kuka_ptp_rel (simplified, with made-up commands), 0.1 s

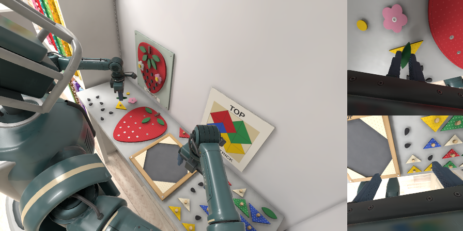R joints 94 71 -87 123 -85 95 -132, 369 -288 169, 1 0 -100, 8 -100 0, 110. L joints 60 65 -64 106 77 -91 5, 430 335 67, 0 0 -100, -54 -84 0, 17. Torso joints 383. Base. Camera 79 -434 742, 52 49 -70, 75 -66 9

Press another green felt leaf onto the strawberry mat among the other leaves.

R: PTP_REL {A1 0.09, A2 0.00, A3 0.06, A4 -0.02, A5 0.10, A6 0.10, A7 -0.01}
L: PTP_REL {A1 2.28, A2 -3.98, A3 -2.08, A4 -1.63, A5 -0.32, A6 -0.62, A7 0.77}
L: GRIP(8.3)
